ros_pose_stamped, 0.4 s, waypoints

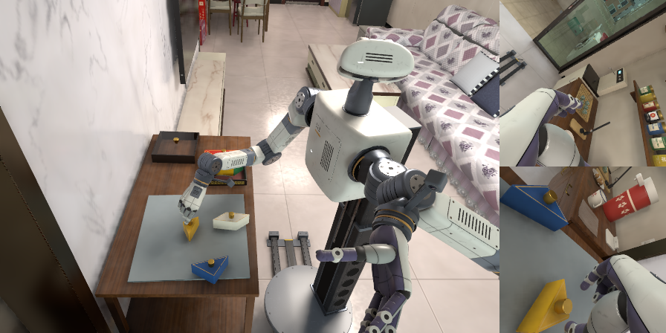R 548 -151 107, 31 -12 -94, 49 87 5, 31, tips 15 15 124, 15 78 125, 7 44 74, -10 40 65, -21 39 60. L 400 528 636, 99 11 -7, 13 -92 36, 96, tips 15 12 123, 21 -106 124, 4 -106 125, -13 -107 122, -28 -104 102. Base. Camera 611 708 1048, -25 -73 -63, -96 29 5
right_pose: {position: {x: 0.5476, y: -0.1510, z: 0.1073}, orientation: {x: 0.255, y: 0.952, z: -0.016, w: 0.168}}
right_gripper: {position: 0.0308}
right_thumb: {thumb_x: 0.0148, thumb_y: 0.0151, thumb_z: 0.1243}
right_index: {index_x: 0.0153, index_y: 0.0779, index_z: 0.1253}
right_middle: {middle_x: 0.0066, middle_y: 0.0439, middle_z: 0.0740}
right_ring: {ring_x: -0.0095, ring_y: 0.0405, ring_z: 0.0655}
right_little: {little_x: -0.0214, little_y: 0.0393, little_z: 0.0596}
left_pose: {position: {x: 0.3999, y: 0.5278, z: 0.6357}, orientation: {x: 0.712, y: 0.174, z: 0.675, w: 0.086}}
left_gripper: {position: 0.0960}
left_thumb: {thumb_x: 0.0150, thumb_y: 0.0120, thumb_z: 0.1231}
left_index: {index_x: 0.0211, index_y: -0.1056, index_z: 0.1242}
left_middle: {middle_x: 0.0039, middle_y: -0.1062, middle_z: 0.1253}
left_ring: {ring_x: -0.0126, ring_y: -0.1069, ring_z: 0.1215}
left_little: {little_x: -0.0282, little_y: -0.1044, little_z: 0.1022}
base: {forward: 0.0000, left: 0.0000, turn_left: 0.000}

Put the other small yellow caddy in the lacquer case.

right_pose: {position: {x: 0.5488, y: -0.1510, z: 0.0983}, orientation: {x: 0.255, y: 0.952, z: -0.016, w: 0.169}}
right_gripper: {position: 0.0226}
right_thumb: {thumb_x: 0.0148, thumb_y: 0.0201, thumb_z: 0.1243}
right_index: {index_x: 0.0151, index_y: 0.0720, index_z: 0.1254}
right_middle: {middle_x: 0.0066, middle_y: 0.0439, middle_z: 0.0741}
right_ring: {ring_x: -0.0095, ring_y: 0.0405, ring_z: 0.0654}
right_little: {little_x: -0.0212, little_y: 0.0393, little_z: 0.0597}
left_pose: {position: {x: 0.4000, y: 0.5279, z: 0.6356}, orientation: {x: 0.712, y: 0.174, z: 0.675, w: 0.086}}
